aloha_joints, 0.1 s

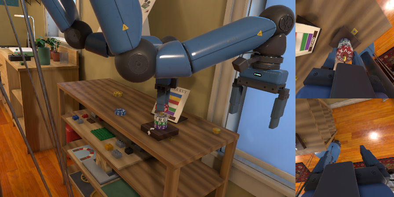R joints 32 16 99 0 -115 -32, 451 -451 207, 0 0 -100, 0 -100 0, 94. L joints -39 25 69 0 -94 -20, 472 -103 116, 0 0 -100, -86 -51 0, 50. Torso joints 802. Base. Camera -98 -678 399, 62 72 -31, 77 -63 8
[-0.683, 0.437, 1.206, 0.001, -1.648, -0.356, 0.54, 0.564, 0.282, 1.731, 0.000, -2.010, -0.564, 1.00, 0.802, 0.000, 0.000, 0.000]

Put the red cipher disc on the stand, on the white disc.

[-0.683, 0.440, 1.149, 0.001, -1.593, -0.356, 0.43, 0.565, 0.282, 1.731, 0.000, -2.010, -0.565, 1.00, 0.802, 0.000, 0.000, 0.000]
